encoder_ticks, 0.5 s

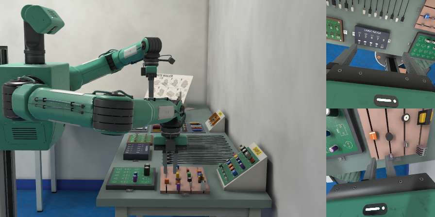R joints 90 42 -96 108 88 -85 -21, 549 -171 77, 0 -1 -100, 100 -3 0, 21. L joints 112 59 -89 116 -71 103 -120, 482 281 292, 0 0 -100, 0 -100 0, 110. Torso joints 568. Camera 486 -1586 503, 3 99 -15, 100 -2 1
3071,2521,954,3280,3048,1086,1806,21,3322,2714,1039,3366,1244,3217,678,110,568

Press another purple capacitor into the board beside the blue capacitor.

3053,2523,937,3218,3034,1113,1740,21,3322,2715,1038,3367,1243,3216,678,110,569
